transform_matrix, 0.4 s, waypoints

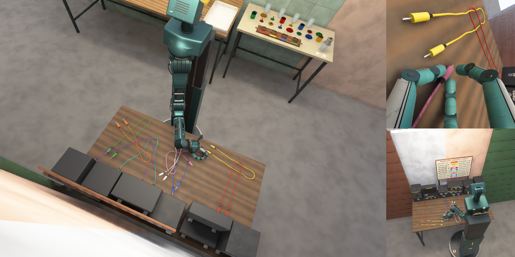R 277 316 20, 3 83 -56, 88 25 41, 20, tips 0 -18 152, 16 10 152, -16 9 152. Base. Camera 831 304 1374, -47 -10 -88, -39 91 11
matrix: -0.483 0.875 0.025 0.277 0.497 0.250 0.831 0.316 0.721 0.414 -0.556 0.020; gripper: 0.020; thumb: 0.000 -0.018 0.152; index: 0.016 0.010 0.152; middle: -0.016 0.009 0.152
base: 0.000 0.000 0.000

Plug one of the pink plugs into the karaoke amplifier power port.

matrix: -0.483 0.875 0.024 0.277 0.498 0.253 0.830 0.315 0.720 0.413 -0.558 0.019; gripper: 0.015; thumb: 0.000 -0.015 0.152; index: 0.013 0.008 0.152; middle: -0.013 0.008 0.152
